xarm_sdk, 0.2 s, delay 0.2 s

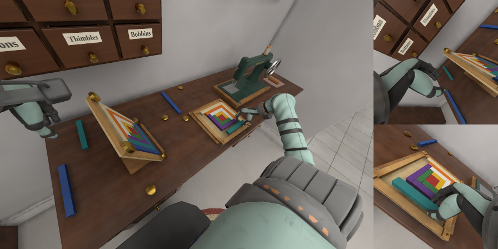R 310 -585 40, -15 22 -96, 99 5 -14, 15, tips 12 25 104, 20 52 105, 5 52 105. L 431 43 302, 0 0 -100, -100 0 0, 26, tips 12 -20 104, 20 -58 105, 5 -59 106. Base. Head -37 41. Camera 190 -53 517, 42 -45 -78, -59 -80 14
right.set_servo_cartesian([310.4, -584.6, 39.8, -171.7, -12.8, 90.8])
right.set_gripper_position(157)
right.move_thumb(11.9, 24.7, 104.1)
right.move_index(19.8, 52.2, 105.1)
right.move_middle(4.8, 52.2, 104.9)
left.set_servo_cartesian([430.7, 42.8, 302.1, 179.9, 0.0, -90.1])
left.set_gripper_position(271)
left.move_thumb(12.4, -20.4, 104.3)
left.move_index(19.6, -58.4, 105.5)
left.move_middle(4.9, -59.0, 105.6)
base.move(0.0, 0.0, 0.0)
head.move(-37.3, 41.4)

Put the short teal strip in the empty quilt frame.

right.set_servo_cartesian([309.5, -587.9, 26.9, -171.6, -13.3, 90.8])
right.set_gripper_position(0)
right.move_thumb(12.6, 35.6, 101.1)
right.move_index(18.9, 45.7, 103.2)
right.move_middle(4.8, 46.2, 102.9)
left.set_servo_cartesian([430.7, 42.9, 302.0, 179.9, 0.0, -90.1])
left.set_gripper_position(266)
left.move_thumb(12.4, -20.5, 104.3)
left.move_middle(4.9, -58.8, 105.6)
base.move(0.1, 0.2, 0.0)
head.move(-37.2, 41.4)
